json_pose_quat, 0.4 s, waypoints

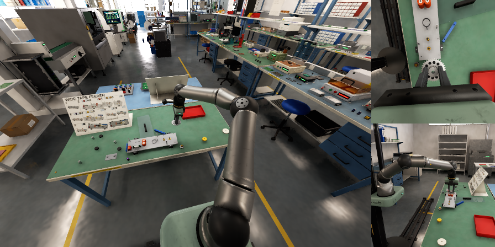R 637 61 990, 0 17 -98, 100 0 0, 26. Base. Camera 12 132 1565, 70 -16 -70, -22 -98 0
{"arm": {"position": [0.637, 0.061, 0.990], "rotation": [0.061, -0.704, -0.705, -0.063], "gripper": 0.026}, "base": [0.000, 0.000, 0.000]}

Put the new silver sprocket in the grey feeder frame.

{"arm": {"position": [0.621, 0.117, 0.949], "rotation": [0.062, -0.703, -0.706, -0.062], "gripper": 0.000}, "base": [0.000, 0.001, 0.000]}
